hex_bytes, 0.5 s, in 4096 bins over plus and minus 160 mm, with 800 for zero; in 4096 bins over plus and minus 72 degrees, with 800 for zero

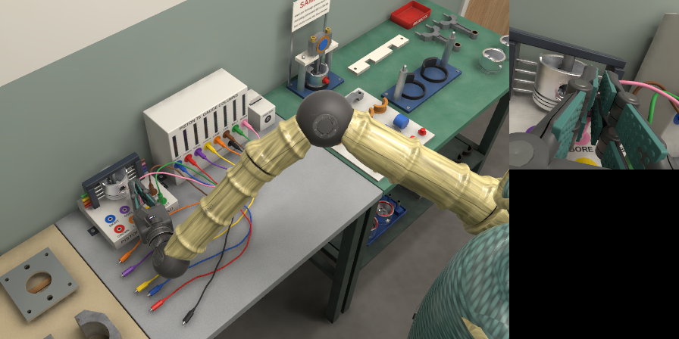R -297 1079 878, -46 -1 89, 89 -2 46, 6. Camera 1174, 0 75 66, 100 0 0

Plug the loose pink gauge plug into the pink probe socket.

76E7FE7FB800800800FFF
